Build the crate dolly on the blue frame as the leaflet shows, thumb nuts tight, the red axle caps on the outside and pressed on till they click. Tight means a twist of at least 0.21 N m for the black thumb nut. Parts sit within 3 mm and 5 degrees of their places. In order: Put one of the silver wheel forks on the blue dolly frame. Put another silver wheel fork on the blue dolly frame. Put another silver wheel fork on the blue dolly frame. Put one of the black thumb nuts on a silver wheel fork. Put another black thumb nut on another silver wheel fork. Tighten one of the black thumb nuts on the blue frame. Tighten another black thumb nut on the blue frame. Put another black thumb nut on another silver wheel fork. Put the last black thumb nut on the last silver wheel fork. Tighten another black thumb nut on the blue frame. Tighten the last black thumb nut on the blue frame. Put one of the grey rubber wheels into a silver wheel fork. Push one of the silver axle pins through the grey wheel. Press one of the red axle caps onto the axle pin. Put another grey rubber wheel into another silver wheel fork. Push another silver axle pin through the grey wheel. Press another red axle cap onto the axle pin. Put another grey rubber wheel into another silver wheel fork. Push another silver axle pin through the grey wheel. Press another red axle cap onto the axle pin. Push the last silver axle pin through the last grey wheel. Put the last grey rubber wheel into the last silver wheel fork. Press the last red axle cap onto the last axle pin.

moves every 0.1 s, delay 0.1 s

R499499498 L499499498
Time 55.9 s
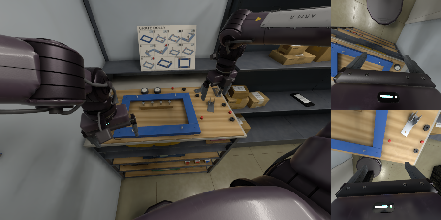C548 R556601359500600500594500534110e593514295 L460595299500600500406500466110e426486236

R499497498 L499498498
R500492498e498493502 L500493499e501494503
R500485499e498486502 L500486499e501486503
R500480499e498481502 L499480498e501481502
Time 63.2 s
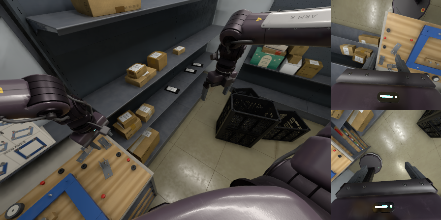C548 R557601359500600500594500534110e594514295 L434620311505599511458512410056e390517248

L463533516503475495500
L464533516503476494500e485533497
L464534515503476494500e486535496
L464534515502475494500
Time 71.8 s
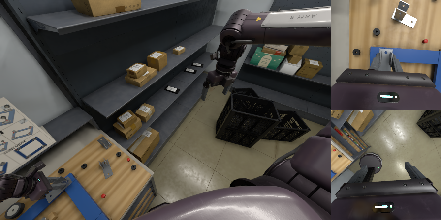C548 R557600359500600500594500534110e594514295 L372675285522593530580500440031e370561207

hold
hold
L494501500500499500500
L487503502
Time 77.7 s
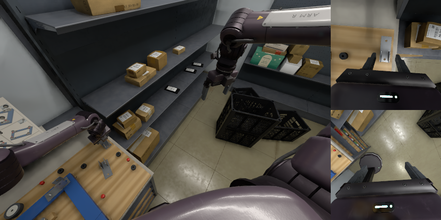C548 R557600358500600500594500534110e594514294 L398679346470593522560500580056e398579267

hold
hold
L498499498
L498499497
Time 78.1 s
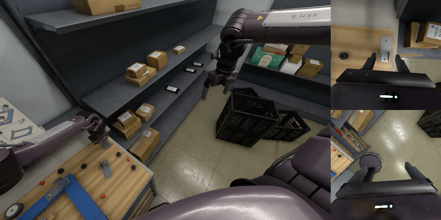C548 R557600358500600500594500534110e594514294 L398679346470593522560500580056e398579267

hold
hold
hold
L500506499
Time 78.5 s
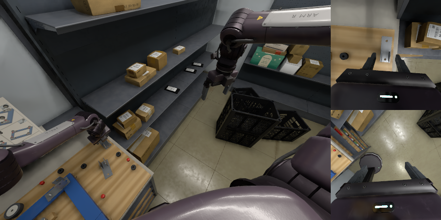C548 R557600359500600500594500534110e594514294 L398679345470593522560500580056e398579266

L499513499
L499515499
L499513498
L500512498
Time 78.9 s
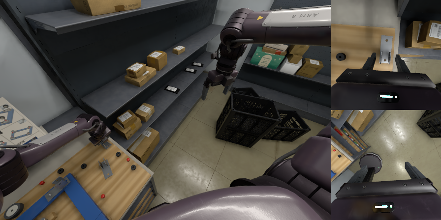C548 R557600359500600500594500534110e594514294 L397684346470593522560500580056e400581267

L499511498
L500510498
L500508499
L499504499
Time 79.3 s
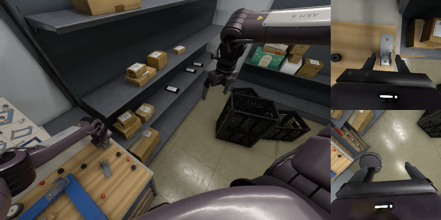C548 R557600358500600500594500534110e594514294 L398689346470593522560500580056e402584268

L499501498
hold
hold
L500499498500500500460
L500499498500500500460
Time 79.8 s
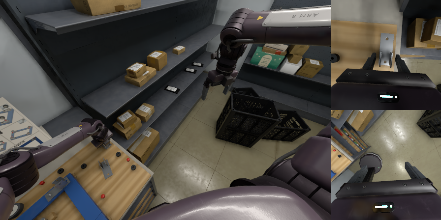C548 R557600358500600500594500534110e594514294 L397691346470593522560500580056e403585268

L500499498500500500460
hold
L499499499501500500460
hold
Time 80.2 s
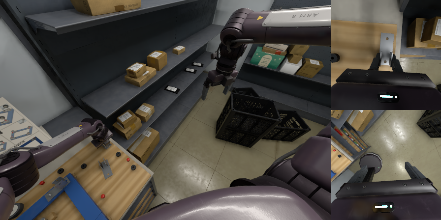C548 R557600358500600500594500534110e594514294 L398691346470593522561500580031e403585268

L499498498
L500491498
L500482499500500500500
L500471499
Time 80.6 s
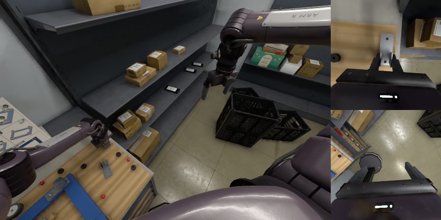C548 R557600358500600500594500534110e594514294 L398689345470593523560500580031e402584267

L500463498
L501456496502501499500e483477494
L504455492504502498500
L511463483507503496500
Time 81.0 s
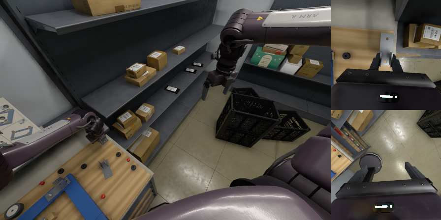C548 R557601358500600500594500534110e594514294 L398673345471592525561498579031e395577265

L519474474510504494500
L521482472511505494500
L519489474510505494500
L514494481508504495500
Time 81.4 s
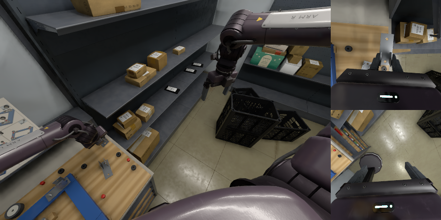C548 R557601358500600500594500534110e594514295 L406662335481590540566482573030e381572251

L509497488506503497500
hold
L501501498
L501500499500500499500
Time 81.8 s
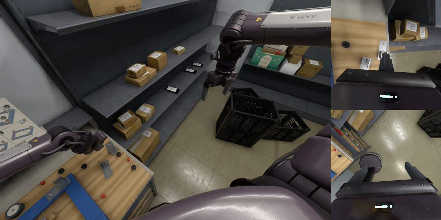C548 R557601359500600500594500534110e594514295 L409661331485587547567474569000e377571242

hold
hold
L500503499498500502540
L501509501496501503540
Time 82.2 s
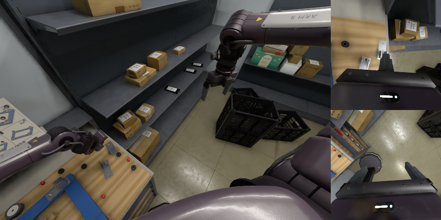C548 R557601359500600500594500534110e594514295 L410661331486587546567474570000e377571242

L504518505493501505540
L504525507490501506540
L505528508490501507540
L504528507490501507540
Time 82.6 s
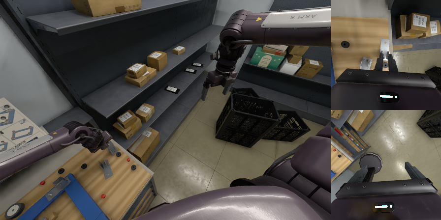C548 R557601359500600500594500534110e594514295 L411671334479591536570488571020e383575251

L503522503493501505528
L501516500496501503500
L500509498498500501500
hold
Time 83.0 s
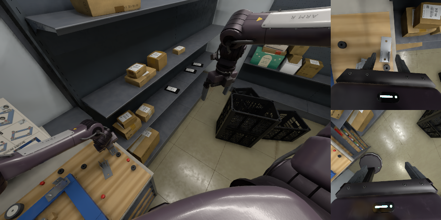C548 R557601358500600500594500534110e594514294 L412680335474593527571500570055e392580260

L500499499500500500500
hold
L499500500
L499505500
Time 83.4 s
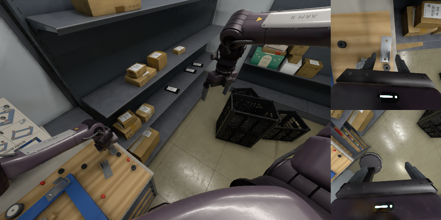C548 R557601359500600500594500534110e594514295 L412680336473593527571500570055e393580261

L499512499
L499514499
R499499498 L499513499
L500512499
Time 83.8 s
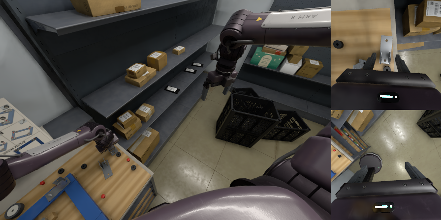C548 R557601359500600500594500534110e594514295 L412685336473593527571500571055e394582262

L500512498
L500511498
L499509498
hold
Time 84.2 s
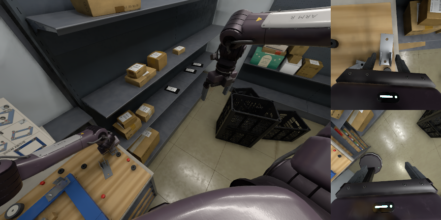C548 R556601359500600500594500534110e594514295 L412691336473593527571500571055e396585262

L499500499
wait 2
L500499499500500500460
L500499499500500500460
L500499499500500500460
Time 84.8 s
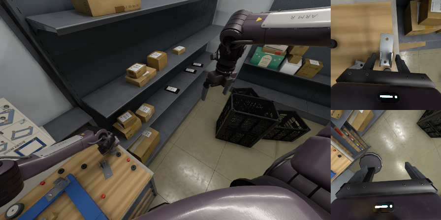C548 R556601359500600500594500534110e594514295 L412691336473593527571500571055e397586262

hold
L499499498500500500460
L499500498500500500469
L499498498
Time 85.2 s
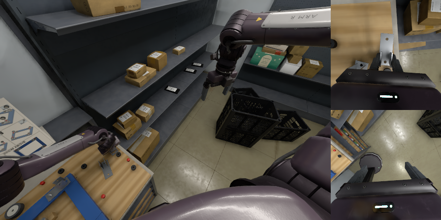C548 R556601359500600500594500534110e594514295 L412691336473593527571500571031e397586263

L500493499
L500485500
L500475499
L500468498e491483500
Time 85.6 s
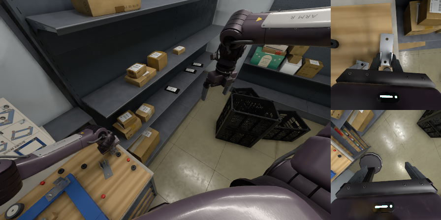C548 R556601359500600500594500534110e594514295 L412689336473593526571500570031e396584262

L499462498
L499459498
L500461499
L500466499
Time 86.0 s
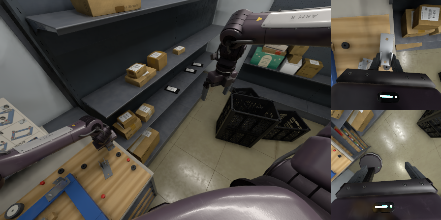C548 R557601359500600500594500534110e594514295 L412673336473593527571500570031e391577261

L500473499
L500481498
L499490498
hold
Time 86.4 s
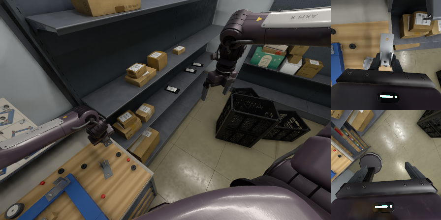C548 R556601359500600500594500534110e594514295 L412661336473593526571500571031e389572260

hold
hold
B499501500
B495508500
